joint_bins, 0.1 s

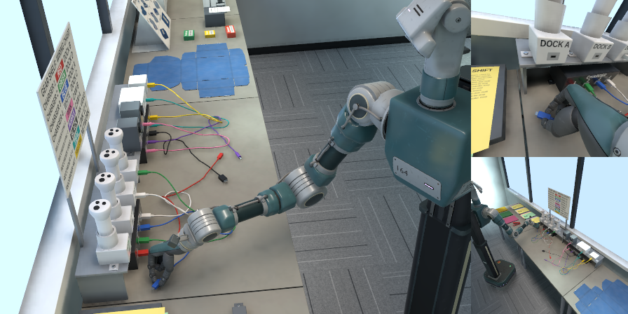R joints 12 24 1 82 -4 -59 79, 595 -403 23, 40 15 -91, 37 -93 1, 2, tips 15 34 124, 16 57 126, 6 43 73, -10 40 64, -21 39 58. Torso joints 733. Base. Camera 995 636 1168, -45 -69 -57, -82 57 -5

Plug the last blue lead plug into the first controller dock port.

129 130 130 135 131 120 125 0 128 124 129 128 132 130 127 128 127 128 128 126 128 129 127 128 128 128 128
